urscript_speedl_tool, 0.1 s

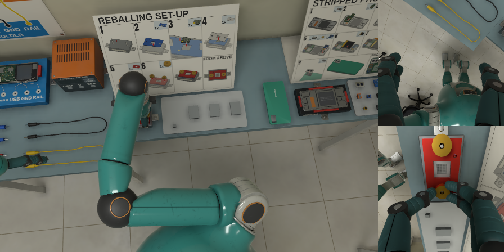R -144 934 315, -1 100 1, -14 -1 99, 14, tips 0 -16 144, 12 15 146, -12 16 146. L -415 713 81, 0 100 0, 81 0 58, 126, tips 0 75 145, 12 -74 147, -12 -74 147. Base. Camera 987, 0 96 28, 100 0 0

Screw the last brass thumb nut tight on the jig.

speedl(in_tool([0.000, 0.000, 0.003, 0.00, 0.00, -0.11]), a=5) # right
rq_move(224) # right
set_thumb([0.000, -0.038, 0.011]) # right
set_index([0.000, 0.037, 0.007]) # right
set_middle([0.000, 0.037, 0.006]) # right
speedl(in_tool([0.000, 0.000, 0.000, 0.00, 0.00, 0.00]), a=5) # left
rq_move(0) # left
set_thumb([0.000, 0.000, 0.000]) # left
set_index([0.000, 0.000, 0.000]) # left
set_middle([0.000, 0.000, 0.000]) # left
set_base([0.000, 0.000, 0.00])
